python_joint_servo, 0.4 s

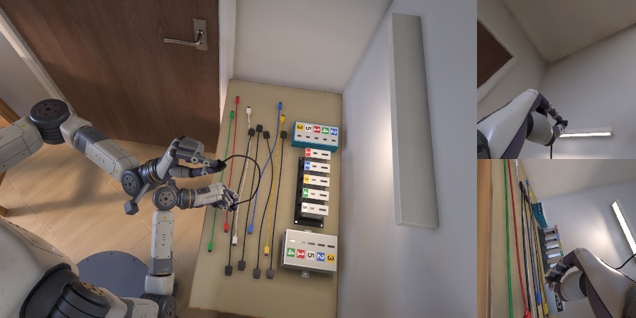R joints 7 15 -24 110 -56 -90 29, 505 -333 868, 5 -76 -65, 86 -31 41, 4, tips 15 38 125, 23 56 125, 7 56 126, -10 43 56, -22 42 50. L joints 75 -5 -85 94 -65 -52 149, 453 -304 1285, 31 -94 16, -30 -26 -92, 0, tips 16 -35 124, 17 -53 126, 7 -45 63, -10 -43 56, -22 -42 51. Torso joints 701. Base. Camera 207 -480 2000, 37 17 -91, 50 -86 4
right.servo_j([0.115, 0.267, -0.419, 1.919, -0.969, -1.565, 0.503])
right.gripper.move(0.004)
right.move_thumb(0.015, 0.038, 0.125)
right.move_index(0.023, 0.056, 0.125)
right.move_middle(0.007, 0.056, 0.126)
right.move_ring(-0.010, 0.043, 0.056)
right.move_little(-0.022, 0.042, 0.050)
left.servo_j([1.307, -0.093, -1.476, 1.637, -1.127, -0.905, 2.608])
left.gripper.move(0.000)
left.move_thumb(0.016, -0.035, 0.124)
left.move_index(0.017, -0.053, 0.126)
left.move_middle(0.007, -0.045, 0.063)
left.move_ring(-0.010, -0.043, 0.056)
left.move_little(-0.022, -0.042, 0.051)
torso.move(0.701)
base.move(0.000, 0.000, 0.000)

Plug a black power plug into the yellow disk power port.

right.servo_j([0.367, 0.268, -0.326, 1.847, -0.842, -1.778, 0.042])
right.gripper.move(0.000)
right.move_thumb(0.018, 0.062, 0.115)
right.move_index(0.021, 0.045, 0.121)
right.move_middle(0.006, 0.044, 0.120)
right.move_ring(-0.010, 0.043, 0.055)
right.move_little(-0.021, 0.041, 0.051)
left.servo_j([1.386, 0.049, -1.523, 1.711, -1.144, -0.760, 2.636])
left.move_thumb(0.018, -0.056, 0.116)
left.move_index(0.020, -0.031, 0.116)
left.move_little(-0.021, -0.042, 0.051)
